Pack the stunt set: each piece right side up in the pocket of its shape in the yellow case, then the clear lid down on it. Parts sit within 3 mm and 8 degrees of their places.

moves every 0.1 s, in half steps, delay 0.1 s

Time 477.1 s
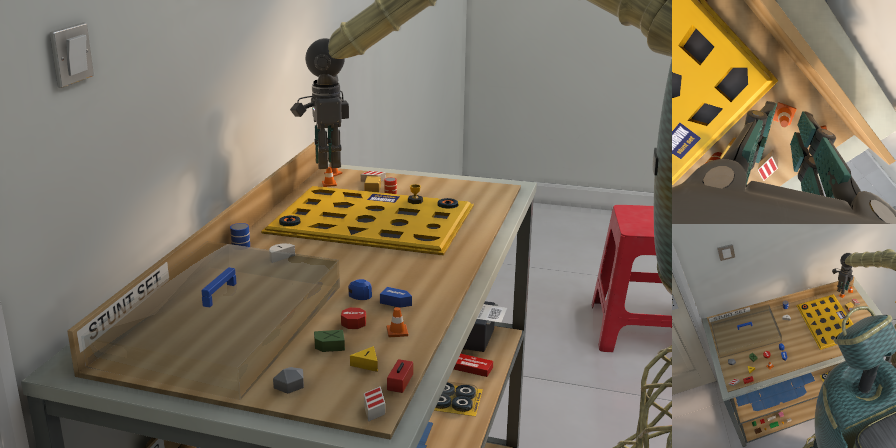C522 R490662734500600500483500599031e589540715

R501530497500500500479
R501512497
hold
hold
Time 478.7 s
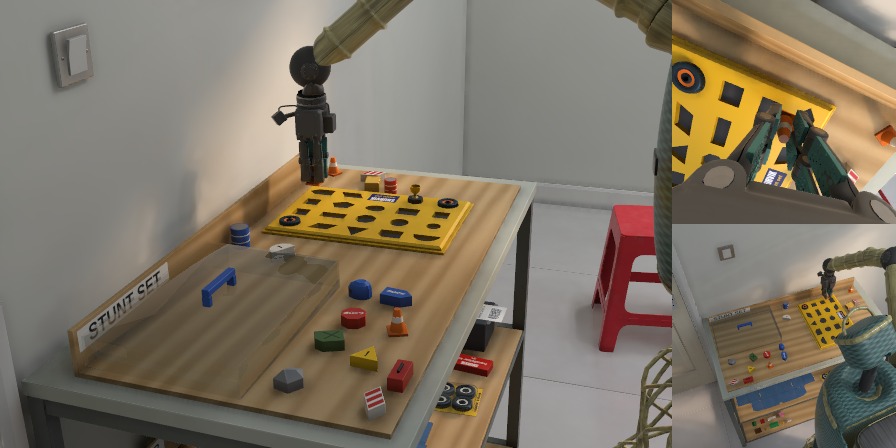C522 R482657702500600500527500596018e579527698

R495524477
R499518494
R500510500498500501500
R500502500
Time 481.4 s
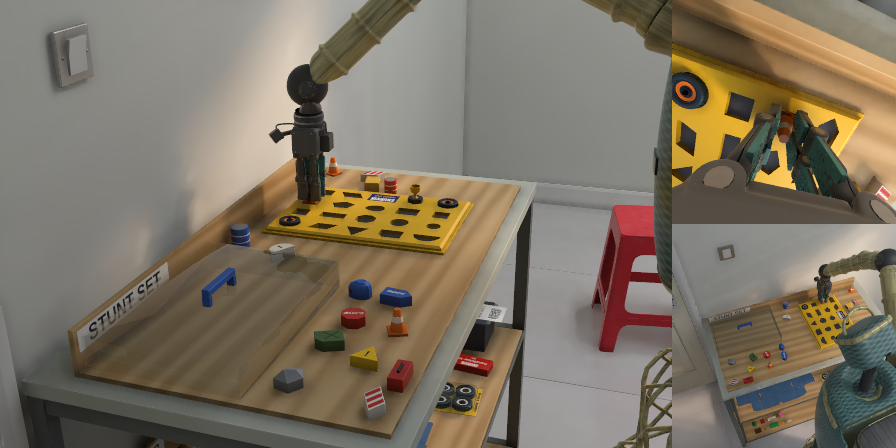C522 R480664698500600500530500595018e574531695

R502498499
R500504500
R500508500
R499508498
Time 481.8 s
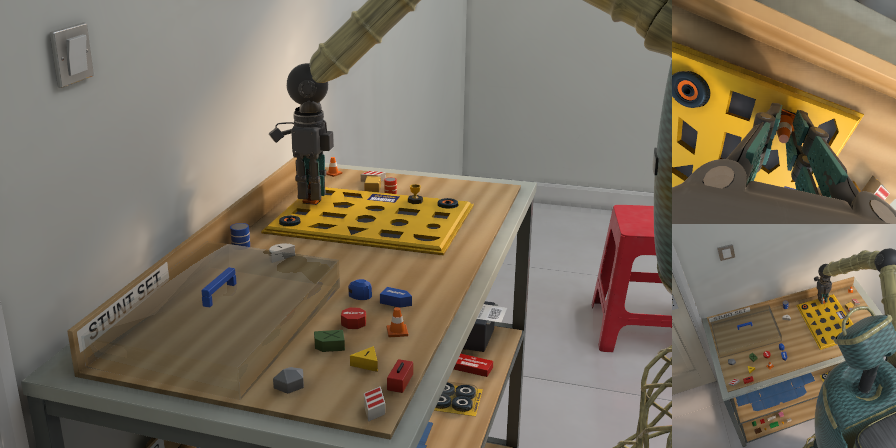C522 R480664698500600500529500596018e574531695

R502510499
R502514499
R502518499
R500500500
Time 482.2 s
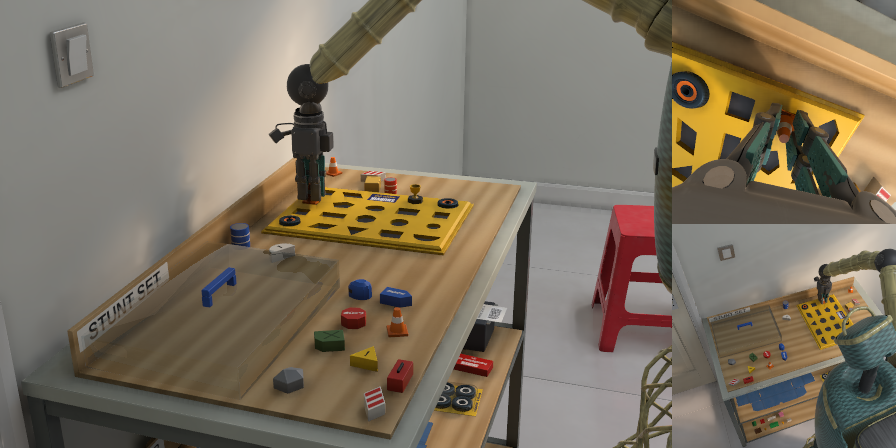C522 R480664698500600499529501596018e574531695

hold
hold
hold
hold
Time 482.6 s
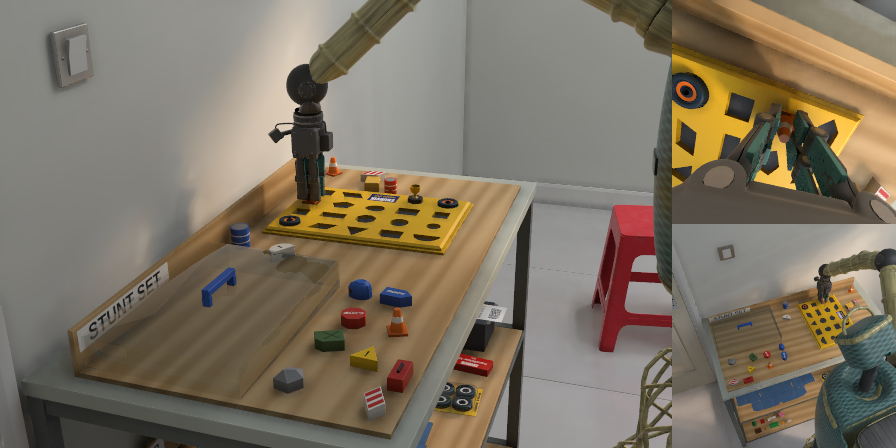C522 R480664698500600500529500596018e574531695

hold
hold
R502498499
R502496499
R499494498500496500500
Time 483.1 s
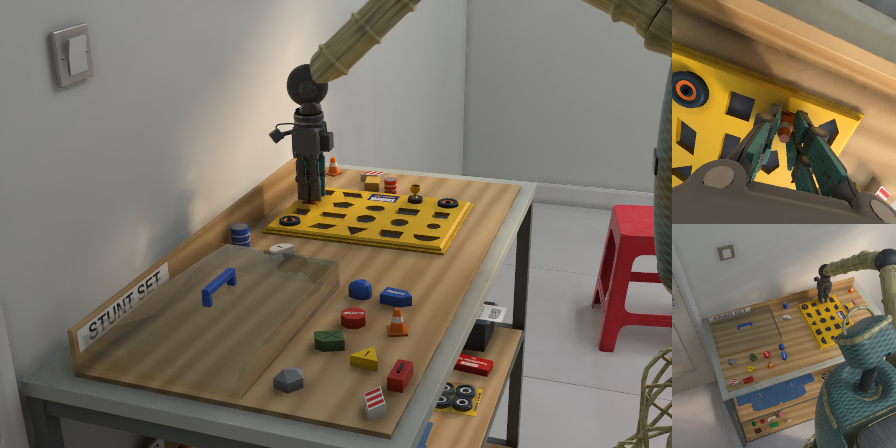C522 R481664698500600500529500596018e574530695

R499498498500492500500
R500504500
R502508499
R502508499
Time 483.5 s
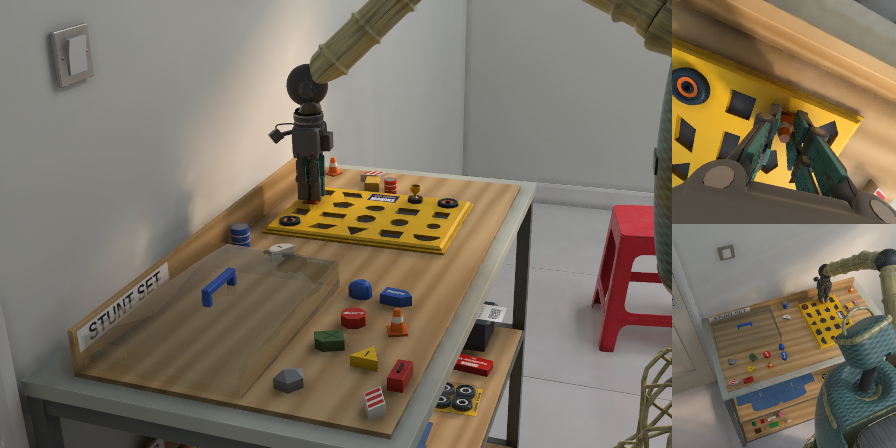C522 R480665698500600500526500597018e574531695

R501508497
R501512497
R501516497
hold
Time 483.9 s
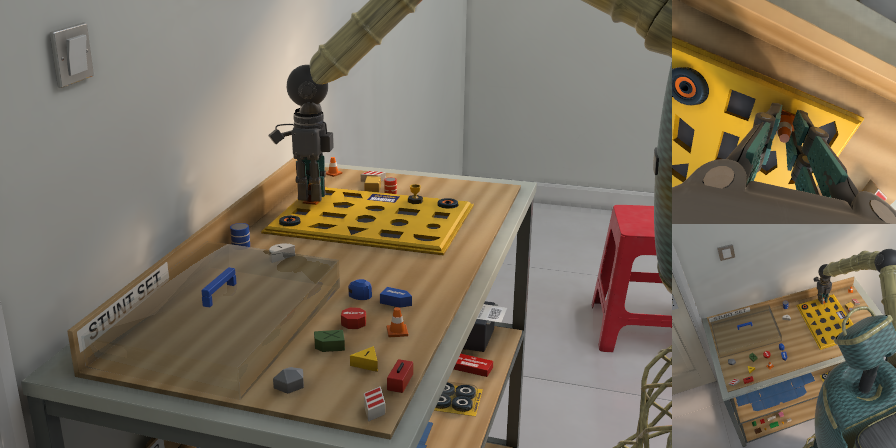C522 R481666698500600500526500597018e573532695

R500492500
hold
hold
hold
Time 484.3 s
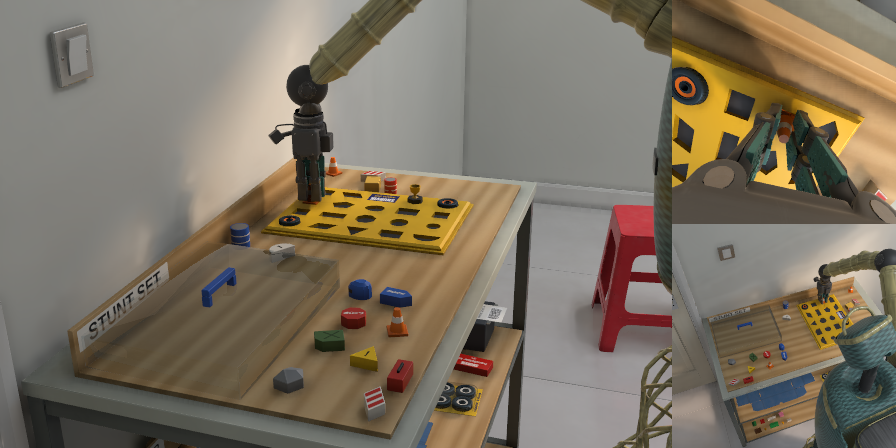C522 R480665698500600500526500597018e574531695

hold
hold
R501496497
R501492497
R501490497
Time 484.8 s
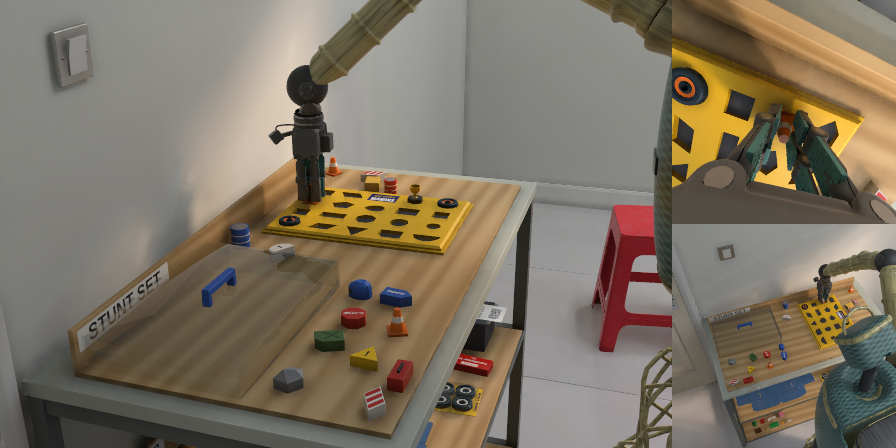C522 R480665698500600500526500597018e574531695

hold
R500498500500502500500
R498504501
R500508500
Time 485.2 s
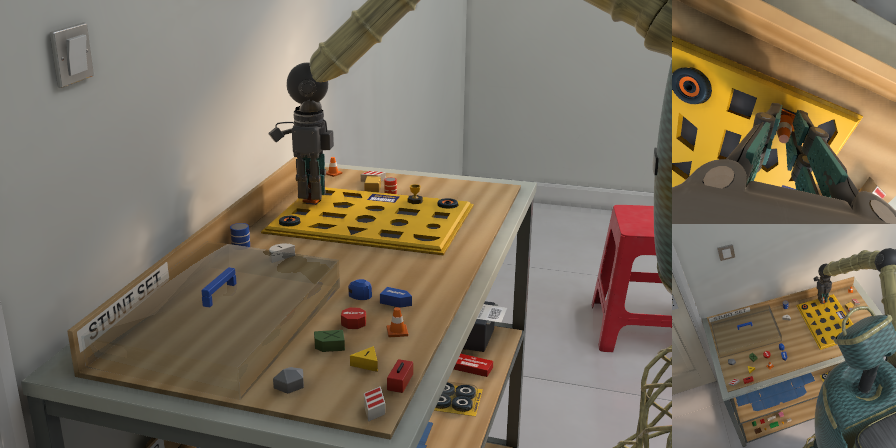C522 R480664698500600500527500596018e574530695

R499508498
R499508498
R499512498
R499514498
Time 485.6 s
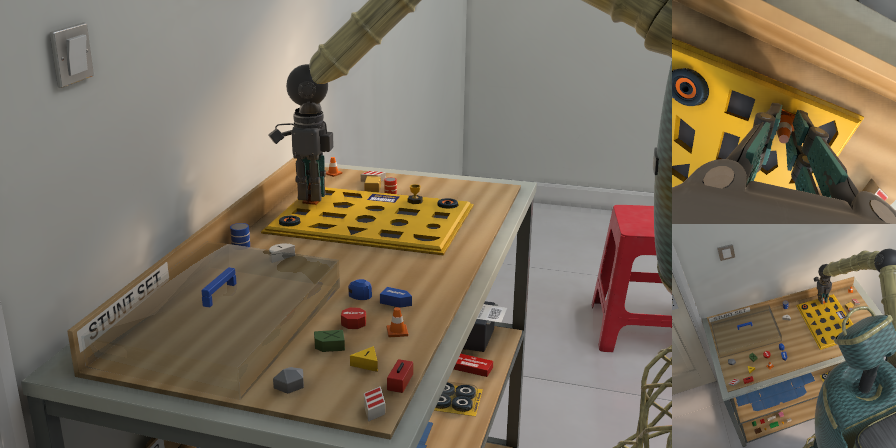C522 R480665698500600499527501596018e574531695

R500502500
hold
hold
hold
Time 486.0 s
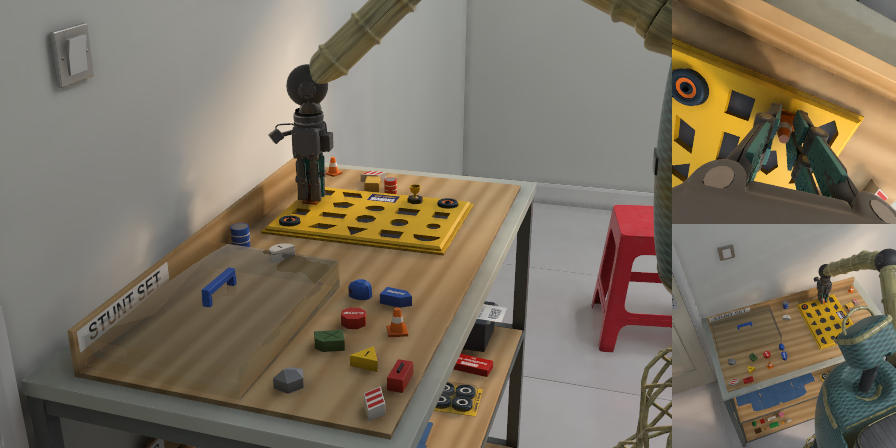C522 R480665698500600499527501596018e574531695

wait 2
R499500498
R499498498
R499494498
R501494497502500503500
R501496497506500506500
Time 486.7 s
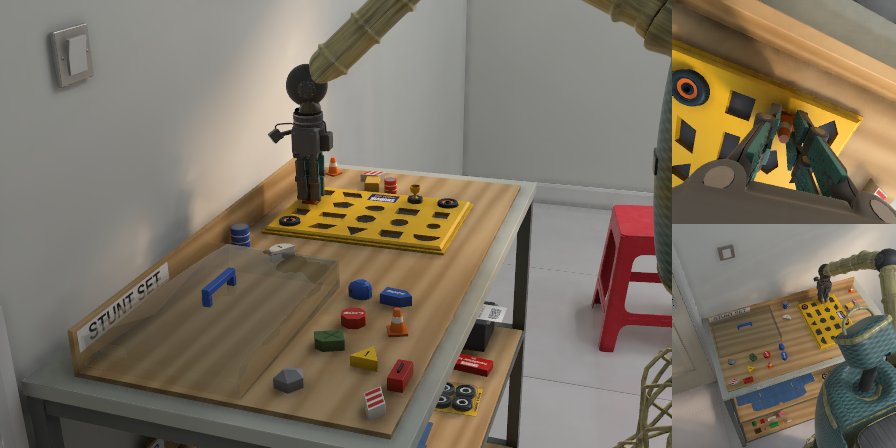C522 R480664698500600500527500596018e574530694

R502502499
R500506500
R500510500
R500512500
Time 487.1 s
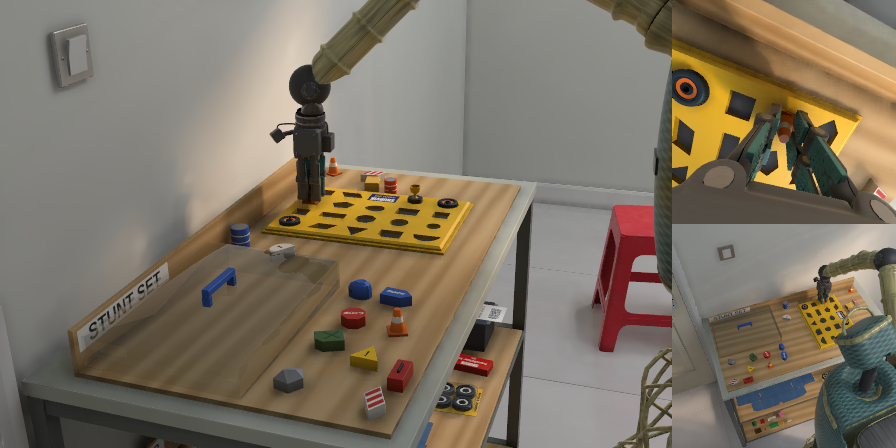C522 R480664698498600502527499596018e574529693

R500514500501500502500
R500518500
R500500500500500500500
hold
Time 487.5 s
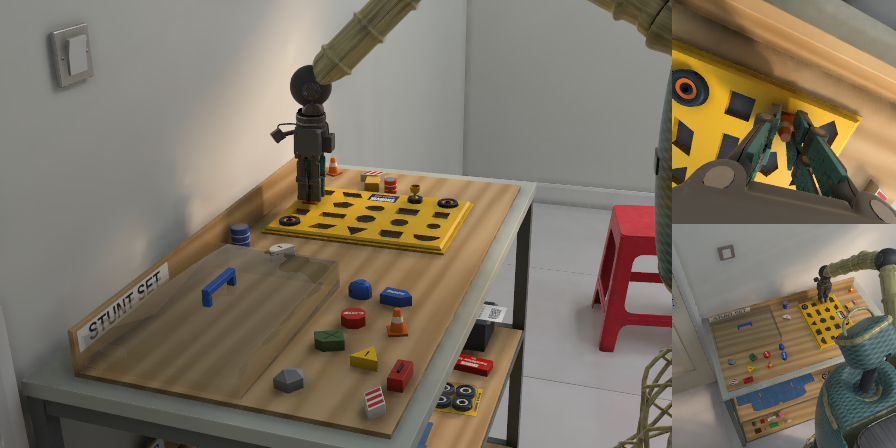C522 R480664698497600502527499596018e574529693

hold
hold
hold
hold
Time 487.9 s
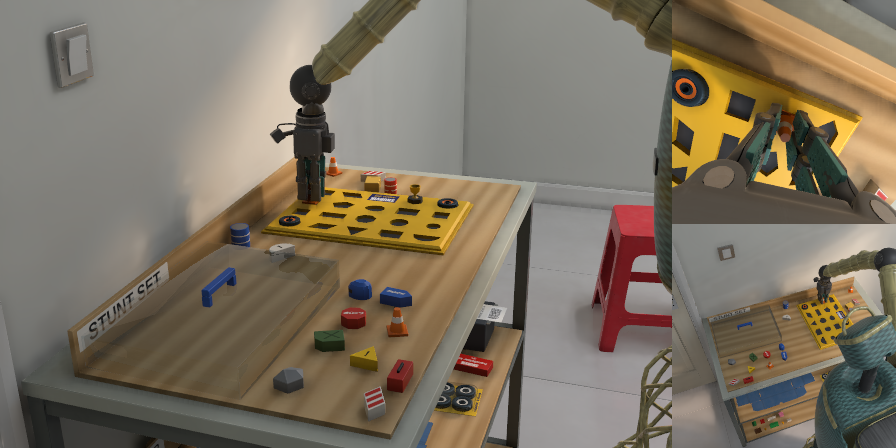C522 R480664698497600502526499596018e574529693

R500496500
R500494500500498500500
R500490500498492497500
R500490500497486495500
R500494500497490495500
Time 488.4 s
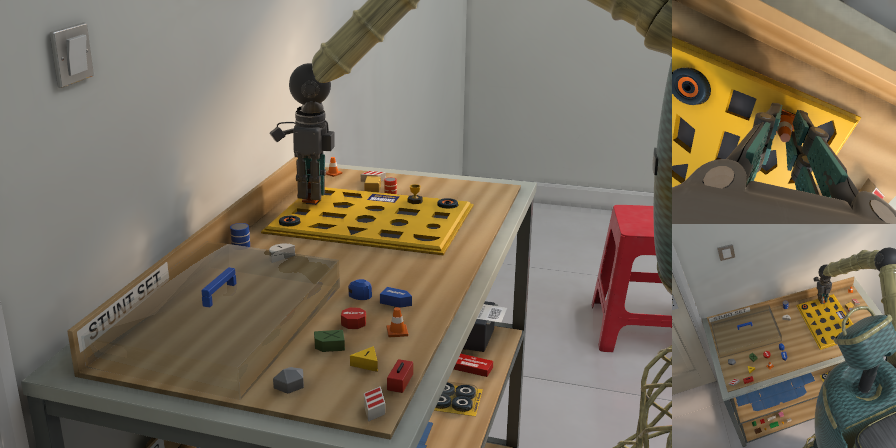C522 R480663698498600501523500597018e574529694

hold
hold
hold
hold
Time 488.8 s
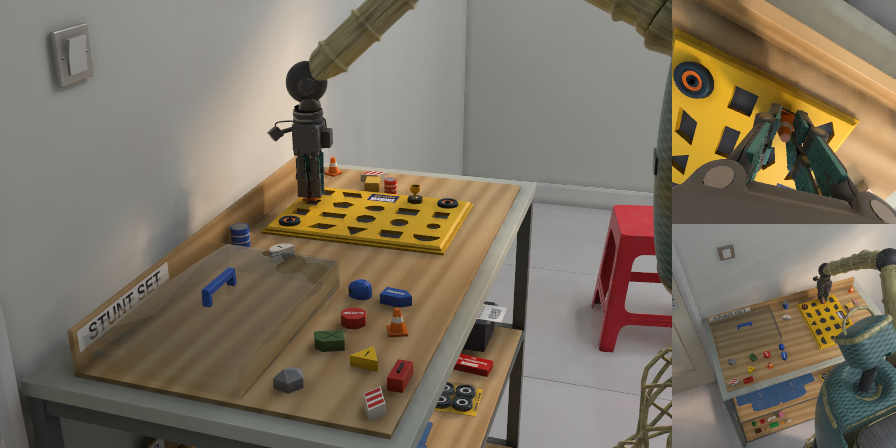C522 R480663698500600500520500598018e574530695

hold
R500502500
hold
hold
hold
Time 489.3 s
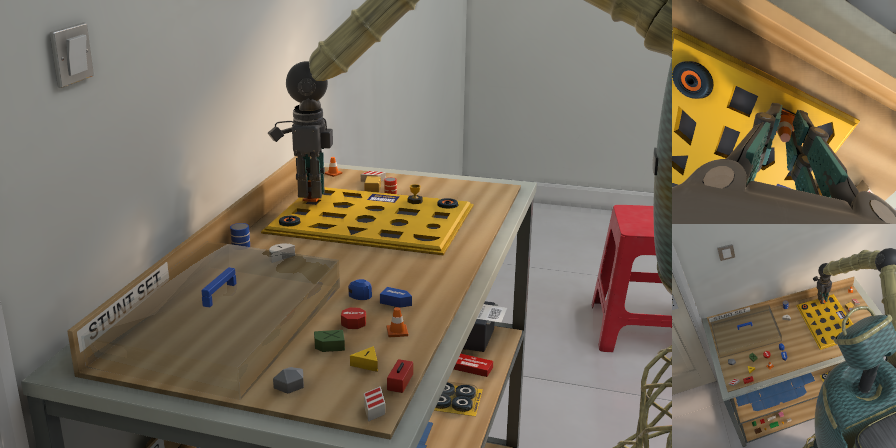C522 R480663698500600500520500598018e574530695

R502500499504500502500
R503504498509500506500
R502506496509498506500
R501506497
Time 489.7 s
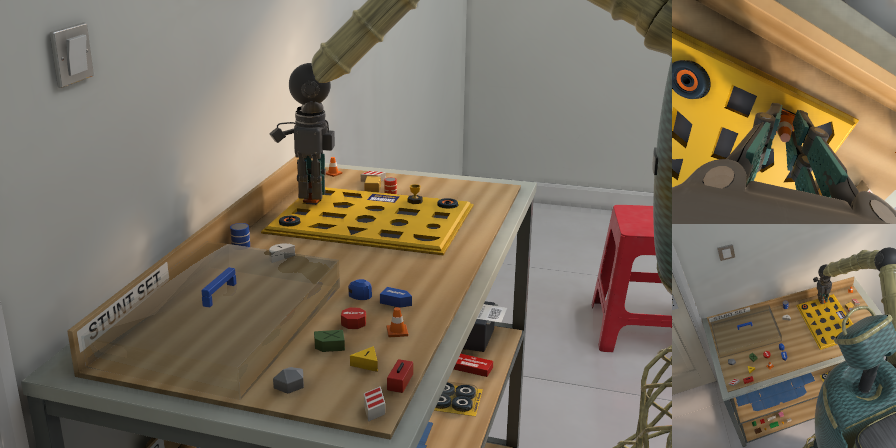C522 R481664698497600504519497598018e574528692

R500508500
R498510501
R500510500
R502508499
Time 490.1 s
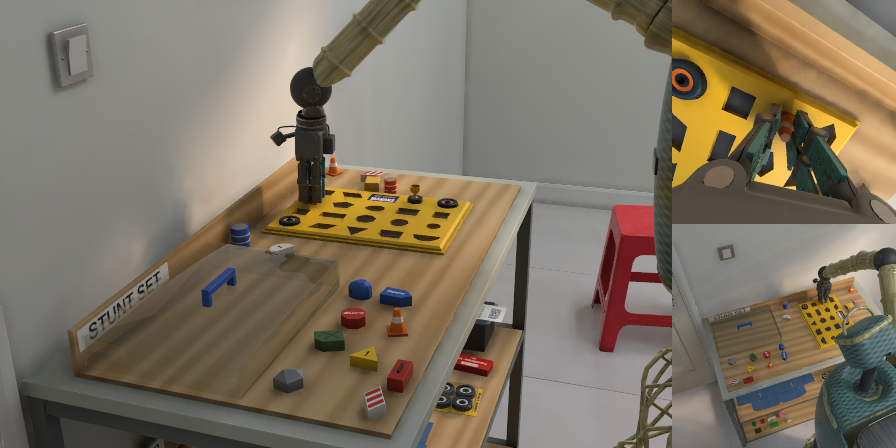C522 R481666698497600504519497598018e573529692

R502506499
hold
hold
R500500500500500500500
hold
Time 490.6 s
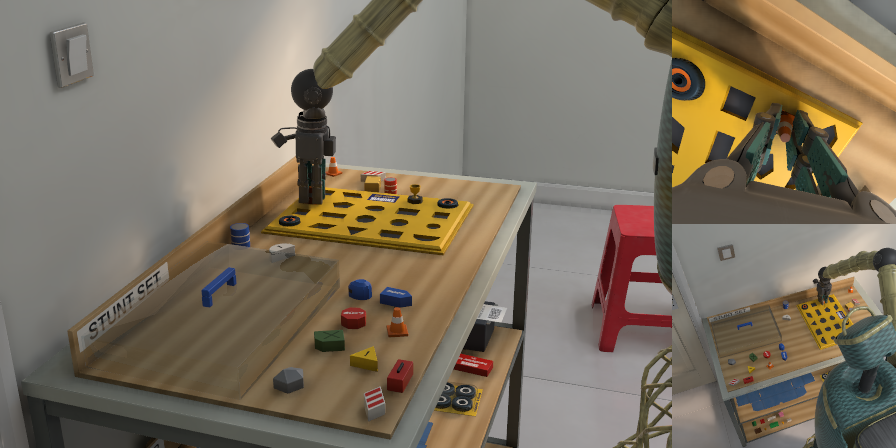C522 R481666698496600504519497598018e573529692

hold
hold
R500500500500500500510
R500500500500500500507
hold
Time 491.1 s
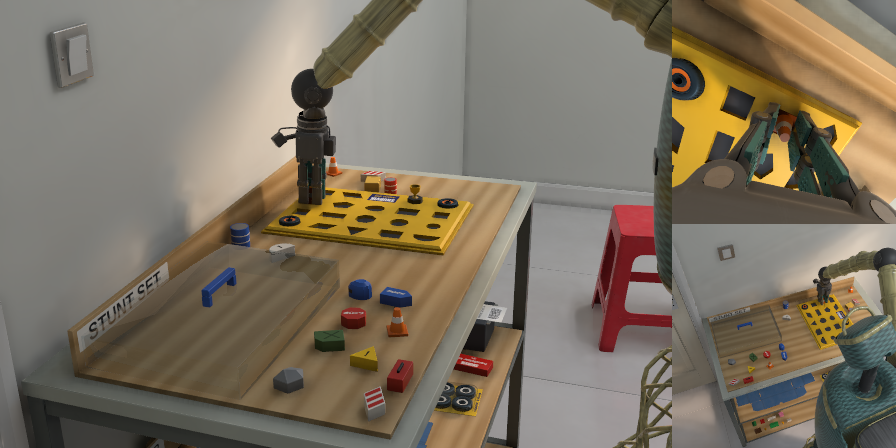C522 R481666698496600504519497598028e573529692

hold
R499490498499500498500
R501468497494500494500
R502436499493500493500
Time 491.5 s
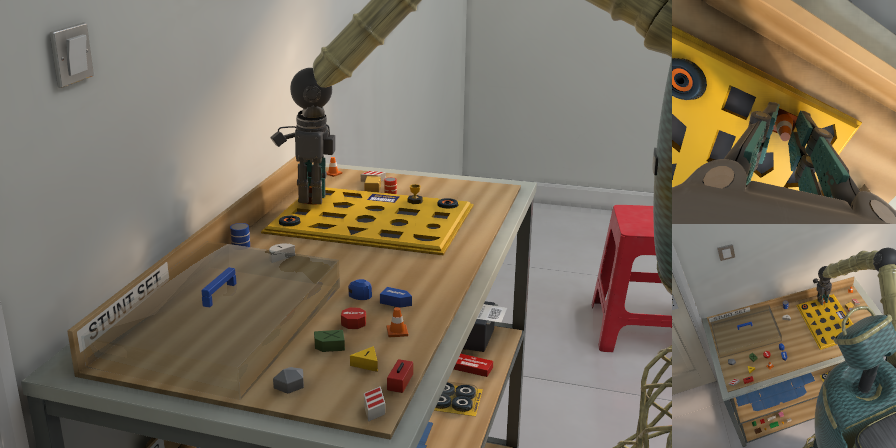C522 R481663698498600502519498598025e574528693

R502404503495500496500
R505400523e542456514
R513432567e543482535
R522470607500500500506e541508550
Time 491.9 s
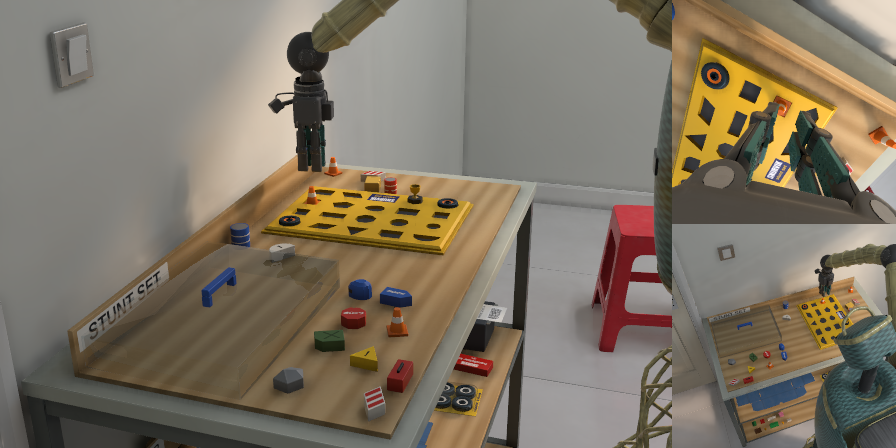C522 R482645704500600500519500598025e582521697

R523494627e537524555
R524500626e530530552
R523500620e528534549
R524506615e520538544
